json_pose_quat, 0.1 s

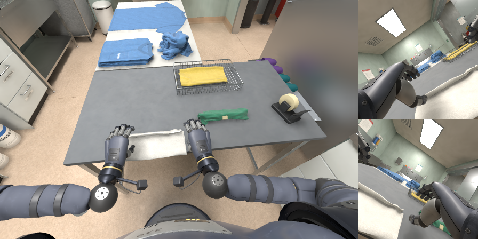R 421 -72 923, 71 14 -69, 69 5 72, 55, tips 15 12 124, 21 82 125, 4 82 126, -13 83 122, -28 85 110. L 421 147 924, 71 -13 -69, -69 4 -72, 56, tips 15 -12 124, 21 -82 125, 4 -82 125, -13 -83 122, -28 -85 109. Base. Head -6 54. Camera 123 -7 1441, 58 -6 -81, -10 -99 0
{"right": {"position": [0.421, -0.072, 0.923], "rotation": [0.235, 0.614, 0.684, 0.316], "gripper": 0.055, "thumb": [0.015, 0.012, 0.124], "index": [0.021, 0.082, 0.125], "middle": [0.004, 0.082, 0.126], "ring": [-0.013, 0.083, 0.122], "little": [-0.028, 0.085, 0.110]}, "left": {"position": [0.421, 0.147, 0.924], "rotation": [0.237, -0.619, 0.680, -0.312], "gripper": 0.056, "thumb": [0.015, -0.012, 0.124], "index": [0.021, -0.082, 0.125], "middle": [0.004, -0.082, 0.125], "ring": [-0.013, -0.083, 0.122], "little": [-0.028, -0.085, 0.109]}, "base": [0.000, 0.000, 0.000], "head": [-0.102, 0.948]}

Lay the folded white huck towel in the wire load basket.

{"right": {"position": [0.391, -0.052, 0.911], "rotation": [0.258, 0.601, 0.677, 0.339], "middle": [0.004, 0.081, 0.125]}, "left": {"position": [0.391, 0.169, 0.912], "rotation": [0.260, -0.608, 0.671, -0.335]}, "head": [-0.105, 0.947]}
